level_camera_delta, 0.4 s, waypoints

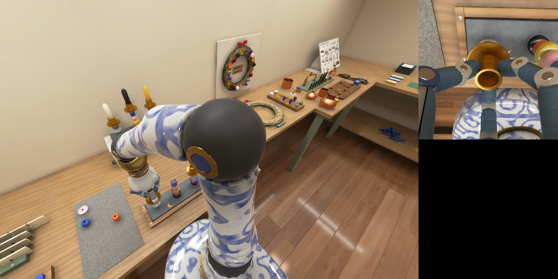R -213 557 293, 0 100 0, 99 0 15, 21, tips 0 -18 145, 16 11 145, -16 10 145. Base. Camera 681, 0 69 72, 100 0 0

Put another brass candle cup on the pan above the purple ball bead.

R501501501500565500487t500504498i495497498m505497498 B500500500
